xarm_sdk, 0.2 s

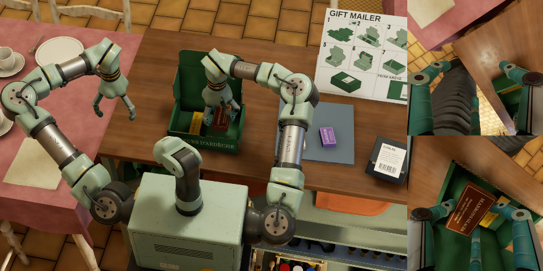R 505 12 109, -1 -1 -100, 0 100 -1, 62, tips 0 -46 147, 29 19 146, -30 19 146. L 435 321 173, 0 -1 -100, 100 0 0, 99, tips 0 58 147, 50 -29 147, -50 -29 147. Base. Camera -684 -191 1555, 60 13 -79, 18 -98 -3
right.set_servo_cartesian([504.6, 11.8, 109.0, -179.7, -0.3, 179.9])
right.set_gripper_position(369)
right.move_thumb(0.0, -46.1, 146.8)
right.move_index(29.3, 19.2, 146.0)
right.move_middle(-29.8, 19.5, 145.7)
left.set_servo_cartesian([435.4, 320.5, 172.8, -180.0, 0.4, 90.1])
left.set_gripper_position(595)
left.move_thumb(0.0, 57.6, 147.0)
left.move_index(50.3, -29.3, 146.9)
left.move_middle(-49.7, -28.8, 146.7)
base.move(0.0, 0.0, 0.0)

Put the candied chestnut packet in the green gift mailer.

right.set_servo_cartesian([514.3, 22.6, 107.6, -179.9, 0.0, 180.0])
right.set_gripper_position(280)
right.move_thumb(0.0, -28.7, 143.6)
right.move_index(29.0, 7.4, 144.4)
right.move_middle(-29.8, 8.2, 144.3)
left.set_servo_cartesian([435.2, 320.2, 173.0, -180.0, 0.4, 90.1])
left.move_thumb(0.0, 57.9, 147.0)
left.move_index(50.2, -29.3, 147.0)
left.move_middle(-49.8, -28.2, 147.0)
base.move(-0.1, 0.0, 0.0)
